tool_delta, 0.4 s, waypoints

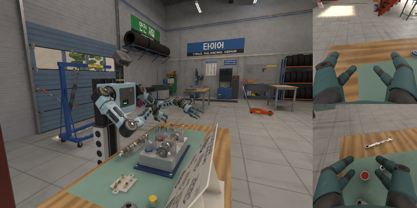R 52 372 1354, 45 60 67, 83 0 -56, 48, tips 19 -32 131, 19 32 131, -19 32 131, -19 -32 131. L 345 319 1274, 73 47 -49, -56 0 -83, 112, tips 19 66 131, 19 -66 131, -19 -28 131, -19 29 131. Base. Camera 463, 0 17 99, 100 1 0

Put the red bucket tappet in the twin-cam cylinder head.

R466500529500499501501t500500500i500500500m500500500r500500500 L500500500500500500500i500500500m500499500r500500500 B500500500
